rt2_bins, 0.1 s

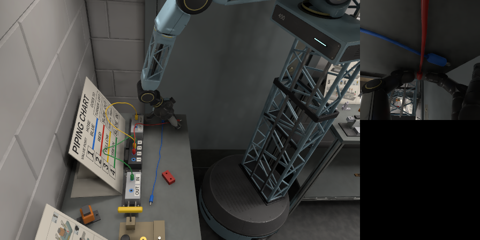R 511 -174 6, -58 0 -82, 0 -100 0, 22, tips 0 -24 157, 30 124 157, 0 22 160, -30 124 157. Camera 958 721 955, -34 -65 -68, -92 38 9

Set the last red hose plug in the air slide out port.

0 128 128 128 128 128 128 234 128 128 128 128 128 128 128 128 128 128 128 128
